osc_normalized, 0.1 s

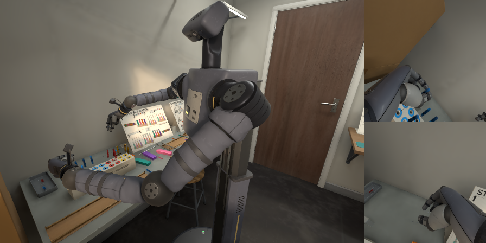R 459 -482 223, 37 21 -90, 50 -87 0, 5, tips 15 32 125, 15 61 125, 7 43 74, -10 40 66, -21 39 59. L 619 -206 219, -19 -97 -15, -98 19 2, 0, tips 15 -36 124, 16 -57 125, 6 -44 71, -10 -41 63, -22 -40 57. Base. Camera 383 577 603, -34 -88 -32, -94 35 1

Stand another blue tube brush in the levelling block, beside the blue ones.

[0.000, 0.000, 0.000, 0.000, 0.000, 0.000, 0.88, 0.000, 0.000, 0.000, 0.000, 0.000, 0.000, 0.000, 0.000, 0.000, 0.000, 0.000, 0.000, 0.000, 0.000, 0.000, 0.003, 0.000, -0.015, 0.000, 0.000, 0.000, 1.00, 0.000, 0.000, 0.000, 0.000, 0.000, 0.000, 0.000, 0.000, 0.000, 0.000, 0.000, 0.000, 0.000, 0.000, 0.000, 0.000, 0.000, 0.000]
